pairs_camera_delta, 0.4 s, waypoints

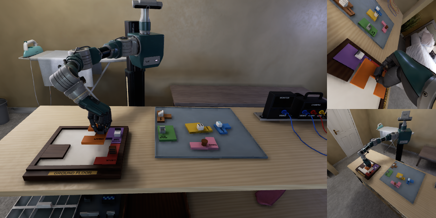R -239 77 742, -4 94 34, 100 3 6, 11, tips 15 28 124, 15 63 125, 7 45 63, -10 43 56, -22 41 51. Base. Camera 531, 4 -89 -45

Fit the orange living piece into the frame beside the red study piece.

position x=+6 y=+8 z=-1 rotation rx=+0.8 ry=-0.7 rz=-0.7 grip=-11 thumb thumb_x=+2 thumb_y=+17 thumb_z=-5 index index_x=+3 index_y=-16 index_z=-5 middle middle_x=+0 middle_y=+0 middle_z=+0 ring ring_x=+0 ring_y=+0 ring_z=+0 little little_x=+1 little_y=-1 little_z=+0 | base forward=+0 left=+0 turn_left=+0.0
